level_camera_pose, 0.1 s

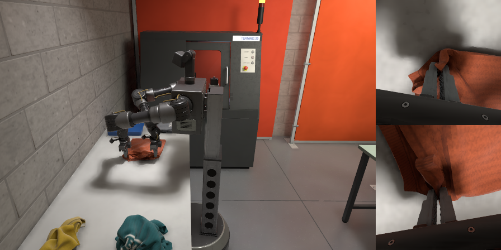R -222 900 1590, 0 99 17, 10 -17 98, 7. L -434 905 1584, 0 99 17, 11 -17 98, 6. Base. Camera 934, 0 39 92, 100 -1 0
R445725647500599517510483598007 L392726646500599517511483598006 B500500500

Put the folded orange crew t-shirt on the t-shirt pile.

R445725647500599517510483598005 L392726646501598518510482598046
